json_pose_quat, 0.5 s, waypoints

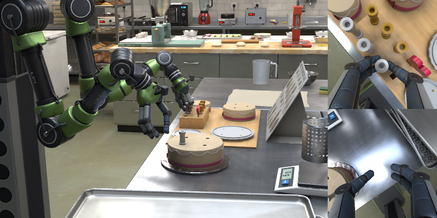R 520 -270 202, 30 -17 -94, -50 -87 0, 37, tips 0 -27 145, 12 27 146, -12 27 146. L 483 448 86, 22 28 -93, 71 -70 -4, 9, tips 0 15 145, 12 -12 147, -12 -11 146. Base. Camera 849 -1681 656, -21 94 -26, 98 21 -2
{"right": {"position": [0.520, -0.270, 0.202], "rotation": [0.046, 0.951, -0.254, 0.168], "gripper": 0.037, "thumb": [0.000, -0.027, 0.145], "index": [0.012, 0.027, 0.146], "middle": [-0.012, 0.027, 0.146]}, "left": {"position": [0.483, 0.448, 0.086], "rotation": [0.089, -0.908, -0.377, -0.160], "gripper": 0.009, "thumb": [0.000, 0.015, 0.145], "index": [0.012, -0.012, 0.147], "middle": [-0.012, -0.011, 0.146]}, "base": [0.000, 0.000, 0.000]}

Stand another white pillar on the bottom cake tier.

{"right": {"position": [0.520, -0.271, 0.202], "index": [0.012, 0.026, 0.147], "middle": [-0.012, 0.026, 0.147]}, "left": {"position": [0.483, 0.446, 0.114], "gripper": 0.000, "thumb": [0.000, 0.009, 0.143], "index": [0.012, -0.007, 0.145], "middle": [-0.012, -0.008, 0.145]}, "base": [0.000, -0.001, 0.000]}
